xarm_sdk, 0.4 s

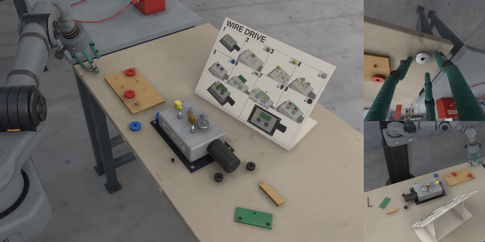R 509 617 23, 33 18 -93, -83 52 -19, 66. Base. Camera 161 -584 877, 39 60 -70, 84 -54 2
arm.set_servo_cartesian([508.8, 617.4, 23.1, -168.5, 18.6, -118.5])
arm.set_gripper_position(440)
base.move(0.0, 0.0, 0.0)

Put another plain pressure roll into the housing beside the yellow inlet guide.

arm.set_servo_cartesian([508.8, 617.3, 23.2, -168.5, 18.7, -118.5])
arm.set_gripper_position(246)
base.move(0.0, -0.2, 0.0)
